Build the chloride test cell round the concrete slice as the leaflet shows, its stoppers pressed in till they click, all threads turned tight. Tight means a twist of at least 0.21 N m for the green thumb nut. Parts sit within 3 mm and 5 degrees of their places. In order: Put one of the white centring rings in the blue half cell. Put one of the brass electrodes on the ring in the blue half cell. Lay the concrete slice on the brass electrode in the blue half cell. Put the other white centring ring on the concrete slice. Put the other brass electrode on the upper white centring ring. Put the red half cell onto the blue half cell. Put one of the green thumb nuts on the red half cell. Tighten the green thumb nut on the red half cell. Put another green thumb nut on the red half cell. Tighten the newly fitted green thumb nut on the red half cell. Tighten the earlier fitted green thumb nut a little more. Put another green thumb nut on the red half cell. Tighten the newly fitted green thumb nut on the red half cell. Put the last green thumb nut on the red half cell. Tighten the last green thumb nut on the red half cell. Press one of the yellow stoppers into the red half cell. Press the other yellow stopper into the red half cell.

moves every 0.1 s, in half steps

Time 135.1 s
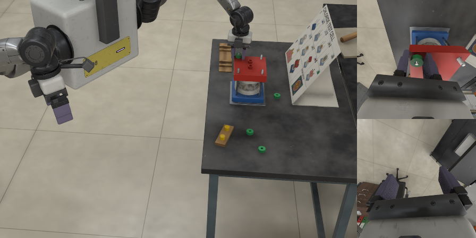C538 R426703509514599496545490411094e340675515 L563790721500600500597500476034e507699760

L500500500500500500483
hold
hold
hold
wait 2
L498500499500504500500
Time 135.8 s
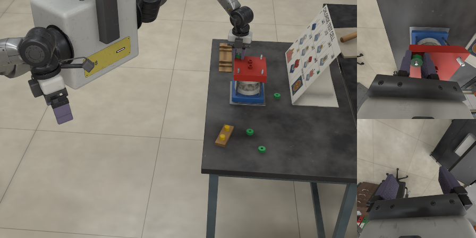C538 R426703509514599496545489411094e340675515 L564790721500600500597500476025e507699760

L498500499500528500500
L498500499500556500500
L498500499500582500500e500500500
L498500499500602500500
L498500499500610500500
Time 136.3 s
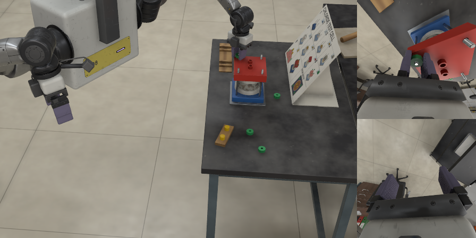C538 R426703509514599496545489411094e340675515 L564790721500600500568500427025e508699759

L497500501500612500500e500498500
L497500501500612500500
L497500501500612500500
L497500501500612500500e501498498
L497500501500612500500
